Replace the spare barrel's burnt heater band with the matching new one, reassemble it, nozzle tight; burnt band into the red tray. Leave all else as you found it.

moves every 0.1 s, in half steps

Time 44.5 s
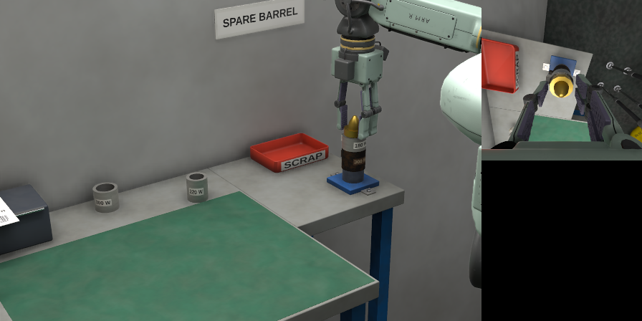C524 R551635600500600500561500420049e618591542

R500500500500616500500e499504504
R500502500500616500500
R500500500500610500480
R500500500500568500500
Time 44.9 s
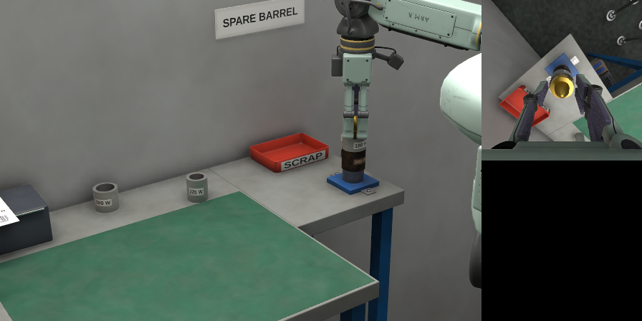C524 R551635600500600500480500402049e618589541

hold
hold
hold
hold
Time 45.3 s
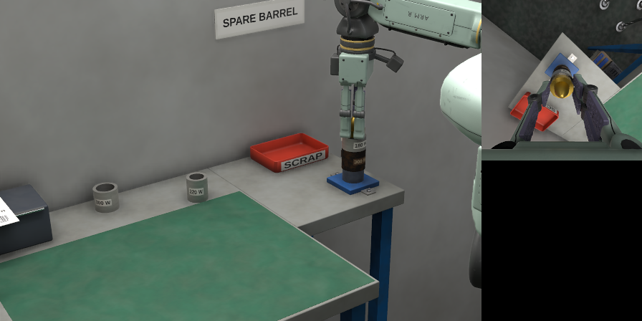C524 R551635600500600500469500405039e618588540

hold
R500498500500500500500
hold
hold
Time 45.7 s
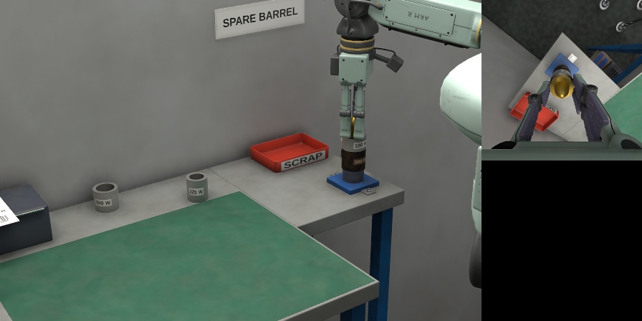C524 R551635600500600500469500405039e618588540

R500498500500452500500
R500498500500402500500
R500498500500386500500
R500498500500386500500
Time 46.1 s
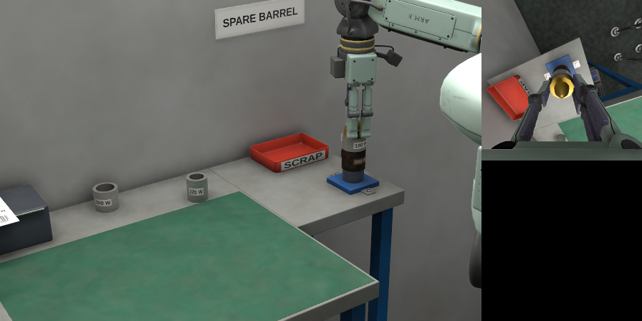C524 R551635600500600500526500403039e618592542

R500498500500382500500
R500498500500386500500
R500498500500384500500
R500498500500386500500
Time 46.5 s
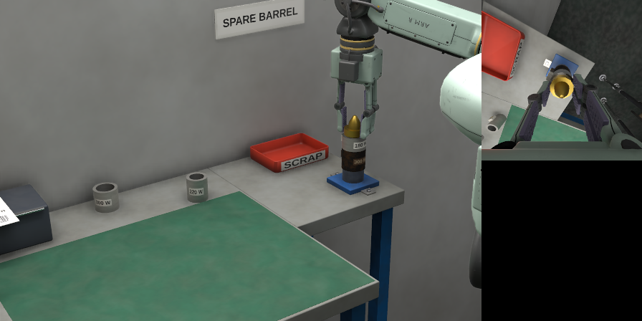C524 R551635600500600500591500459039e619597544

R500498500500382500500
R500498500500386500500
R500498500500384500500
R500498500500386500500e499504502
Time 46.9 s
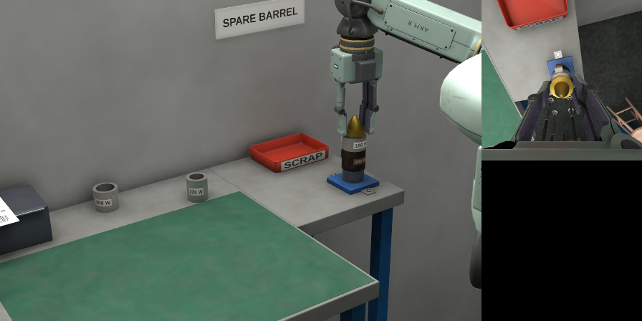C524 R551635600500600500594500534039e619601546

R500498500500382500500
R500498500500384500500
R500498500500384500500e500498500
R502498501500386500500e502486494
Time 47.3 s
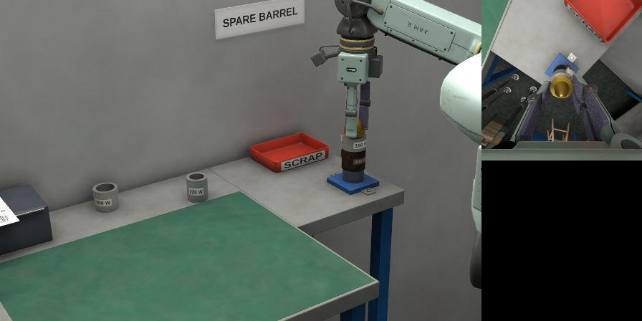C524 R551635600500600500524500597039e618602546

R502498501500382500500
R502498501500384500500
R502498501500382500500e499494497
R502498501500384500500
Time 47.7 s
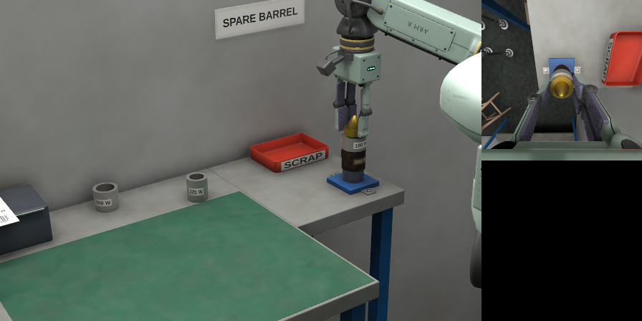C524 R551635600500600500439500579039e618601546

R502500501500386500500
R502500501500384500500e501496498
R502500501500386500500e502486494
R502500501500386500500
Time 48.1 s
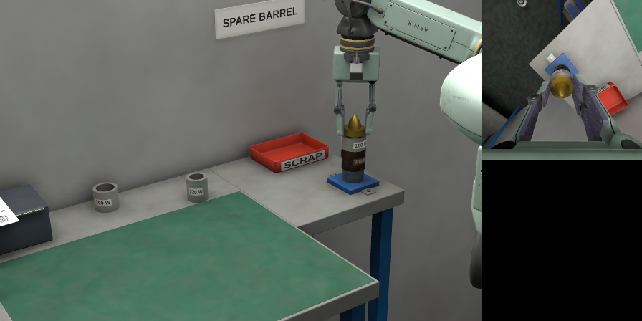C524 R551635600500600500400500504039e618601546

R500500500500386500500
R500500500500390500500
R499500502500430500500
R499500502500476500500
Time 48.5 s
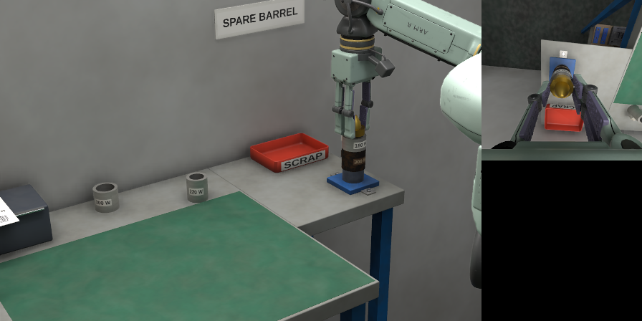C524 R551635600500600500422500437039e618603547

hold
hold
R500500500500502500510
hold
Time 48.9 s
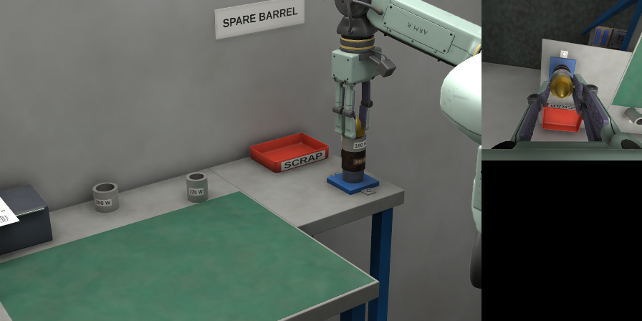C524 R551635600500600500423500436042e618604547

hold
hold
R500500500500508500500
R500500500500548500500
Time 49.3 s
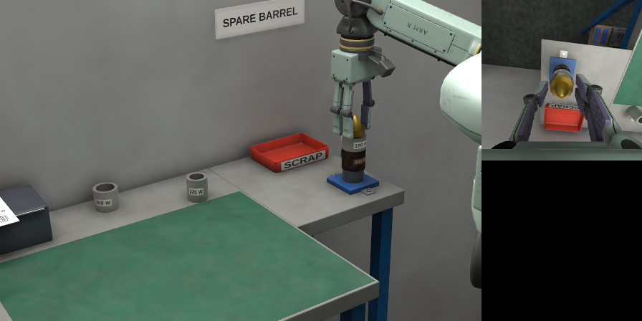C524 R551635600500600500419500442049e618603547

R500500500500592500500
R500500500500612500500
R500500500500618500500
R500500500500616500500
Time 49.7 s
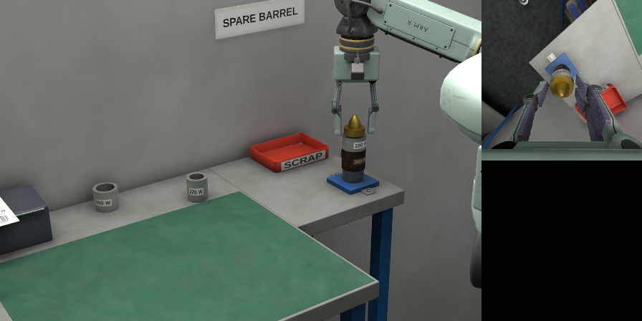C524 R551635600500600500402500522049e618600546

R500498500500616500500
R500498500500616500500
R500500500500616500500e501472487
R502500501500618500500
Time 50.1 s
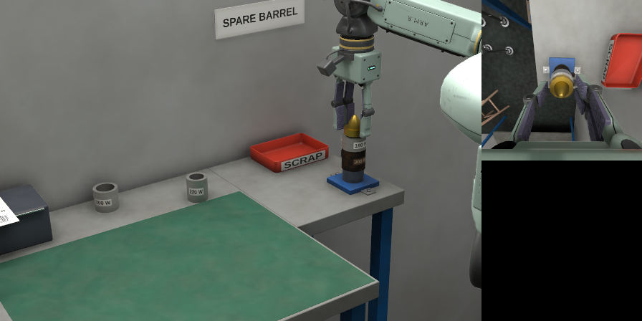C524 R551635600501600500455500589049e618595544

R500500500500618500500
R500500500502616501500
R500500500500616500500e501494496
R500500500500618500500
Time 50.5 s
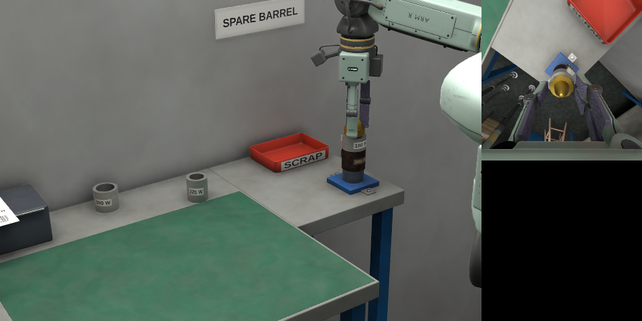C524 R551635600500600500540500592049e618591542

R500500500500618500500e502504501
R500500500500618500500e502506501
R500500500500618500500e500500500
R500500500500618500500e501504503
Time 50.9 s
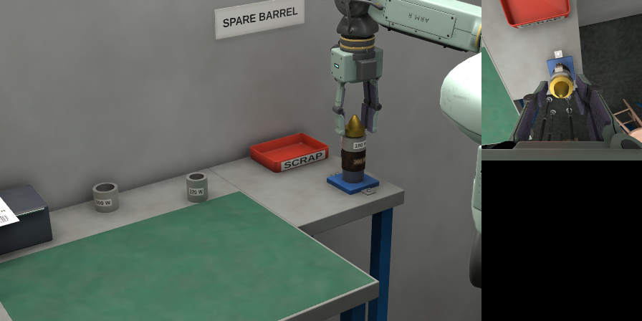C524 R551635600500600500597500526049e618591542

R500500500500618500500
R500500500500614500500e500500500
R500498500500618500500e500500500
R500502500500616500500e500500500
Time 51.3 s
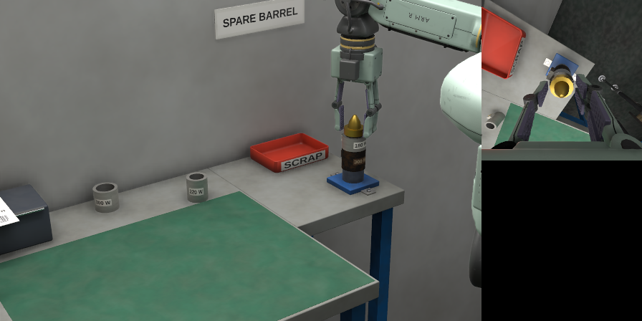C524 R551635600500600500581500441049e618591542

R500500500500618500500e499502502
R500500500500614500500
R500500500500618500500e499504502
R500500500500618500500
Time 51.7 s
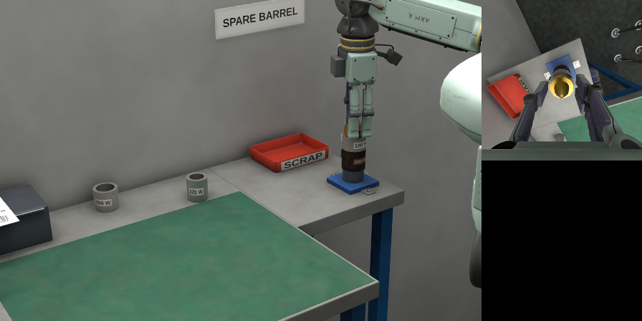C524 R551635600500600500506500400049e618591542

R500500500500610500480
R500498500500566500500
R500498500500524500500
hold
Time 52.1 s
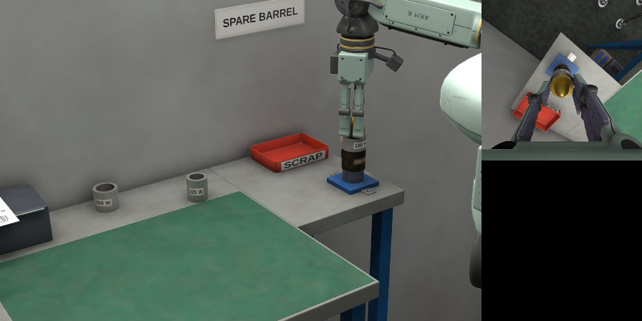C524 R551635600500600500465500406039e618588541

hold
hold
hold
hold
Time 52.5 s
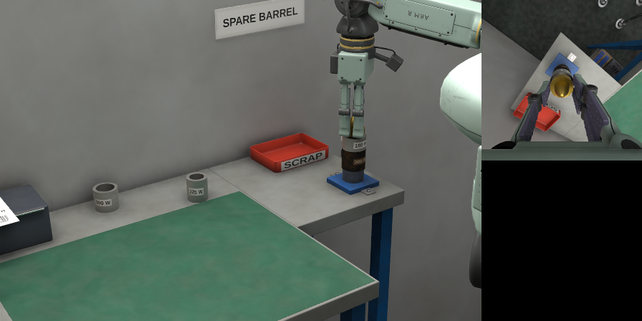C524 R551635600500600500465500406039e618588541

hold
hold
R500502500500450500500
R500502500500402500500
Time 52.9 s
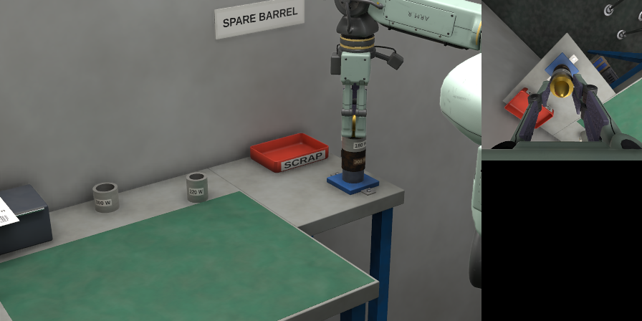C524 R551635600500600500491500400039e618589541

R500502500500386500500e505532515
R500502500500384500500
R500502500500384500500
R500502500500384500500
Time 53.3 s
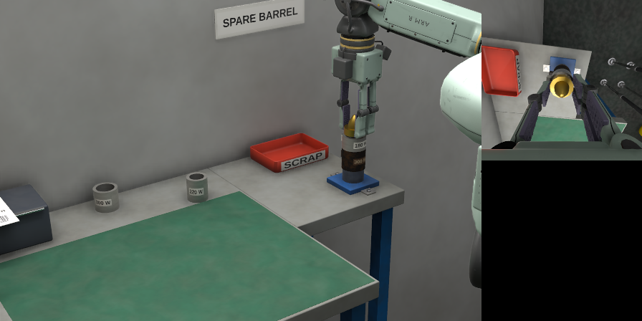C524 R551635600500600500571500430039e619595544

R500502500500384500500
R500502500500384500500
R500502500500384500500
R500502500500382500500
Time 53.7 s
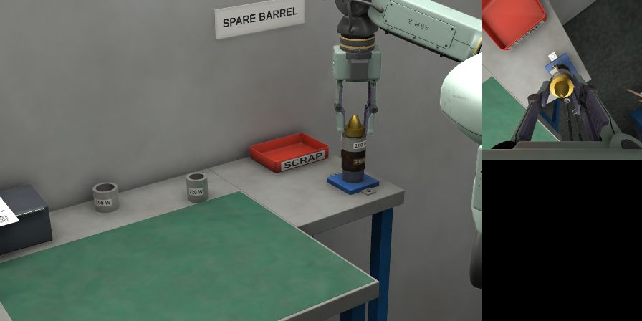C524 R551635600500600500600500510039e618600546

R500502500500382500500e499504502
R500502500500382500500
R500502500500384500500
R500502500500382500500e499504502
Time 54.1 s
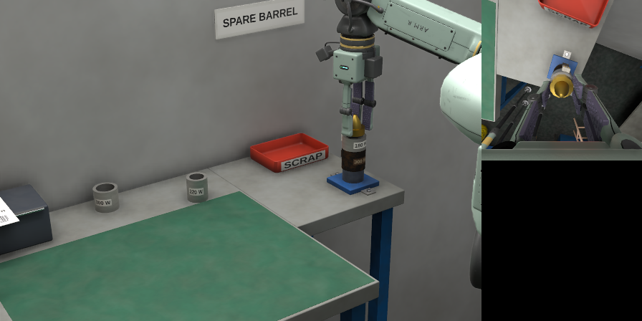C524 R551634600500600500555500584039e618602547

R500502500500384500500e502488494
R500502500500384500500
R500502500500384500500
R500502500500382500500e501496498
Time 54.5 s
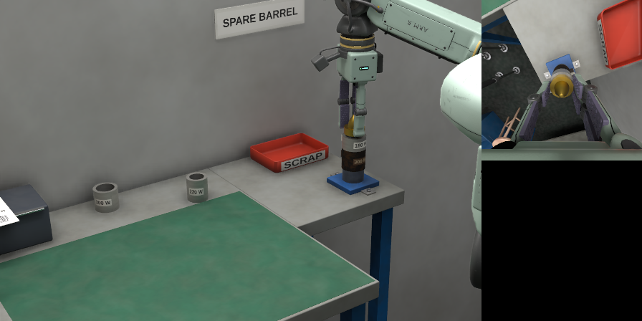C524 R551634600500600500469500595039e618602547

R500502500500382500500
R500502500500386500500
R500502500500384500500e503500499
R500502500500382500500e502488494
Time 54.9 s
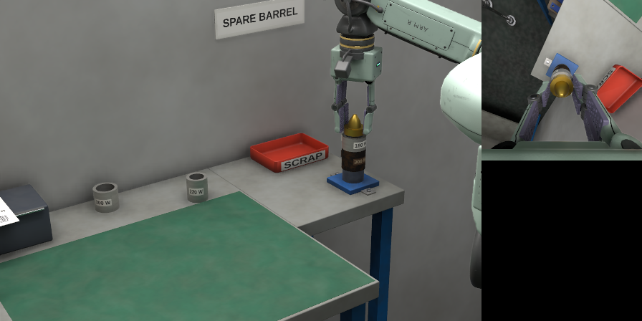C524 R551634600500600500407500536039e618601546

R500502500500382500500
R500500500500384500500
R500498500500382500500
R500494500500392500500
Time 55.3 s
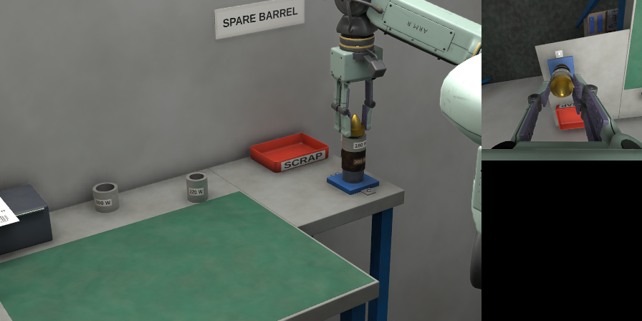C524 R551634600500600500413500451039e618603547

R500494500500432500500
R500494500500478500500
hold
hold
R500498500
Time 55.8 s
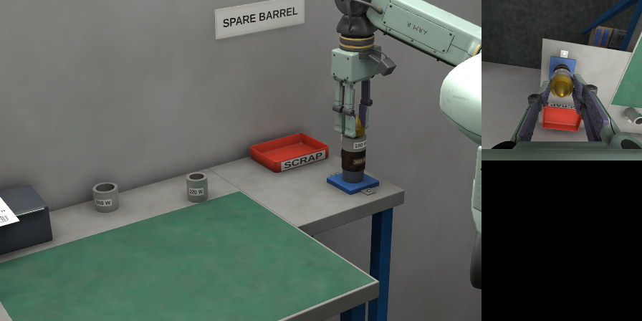C524 R551634600500600500424500435039e618604547

R500500500500500500510
R500502500
hold
hold
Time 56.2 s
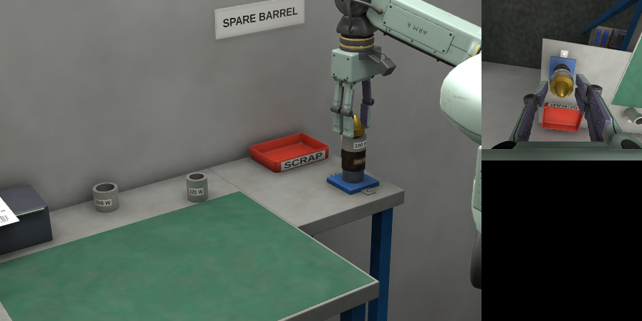C524 R551634600500600500424500435049e618604548

R500500500500508500500
R500500500500550500500
R500500500500594500500
R502500501500610500500
